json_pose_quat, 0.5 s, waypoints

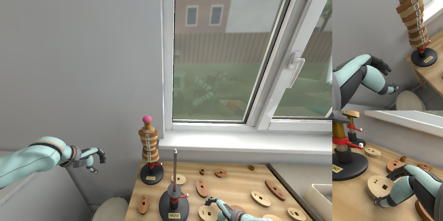R 404 -166 20, 0 52 -86, 100 0 0, 54, tips 13 8 105, 17 74 105, 3 74 105. L 461 299 224, 0 -21 -98, -100 -1 0, 34, tips 13 -16 104, 18 -63 105, 4 -63 105. Base. Head 3 18. Camera 162 5 628, 90 5 -43, 5 -100 -1
{"right": {"position": [0.404, -0.166, 0.020], "rotation": [0.190, -0.680, -0.683, -0.188], "gripper": 0.054, "thumb": [0.013, 0.008, 0.105], "index": [0.017, 0.074, 0.105], "middle": [0.003, 0.074, 0.105]}, "left": {"position": [0.461, 0.299, 0.224], "rotation": [0.074, 0.706, -0.700, 0.072], "gripper": 0.034, "thumb": [0.013, -0.016, 0.104], "index": [0.018, -0.063, 0.105], "middle": [0.004, -0.063, 0.105]}, "base": [0.000, 0.000, 0.000], "head": [0.052, 0.309]}

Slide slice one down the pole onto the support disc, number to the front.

{"right": {"position": [0.423, -0.145, 0.130], "gripper": 0.039, "thumb": [0.014, 0.029, 0.102], "index": [0.017, 0.061, 0.104], "middle": [0.003, 0.065, 0.104]}, "left": {"position": [0.461, 0.300, 0.224], "gripper": 0.033, "index": [0.018, -0.062, 0.105]}, "base": [0.000, 0.001, 0.000], "head": [0.052, 0.308]}
